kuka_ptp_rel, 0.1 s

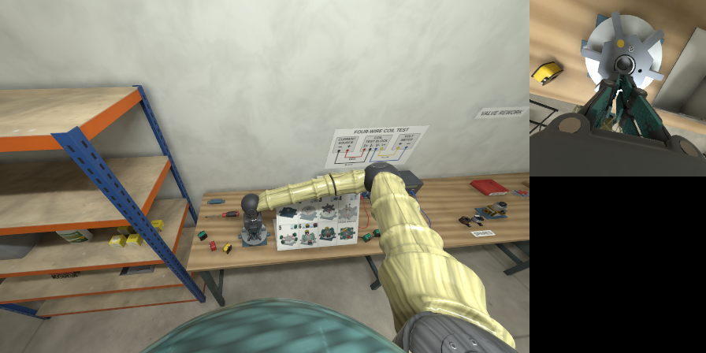R joints 78 37 74 113 70 73 87, 605 -62 86, 1 -1 -100, -11 -99 1, 7. Torso joints 847. Base. Camera 133 -18 883, 73 -15 -66, -21 -98 0

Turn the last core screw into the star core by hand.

PTP_REL {A1 -1.20, A2 -0.05, A3 1.42, A4 -0.23, A5 -0.55, A6 1.00, A7 11.01}
GRIP(0.0)
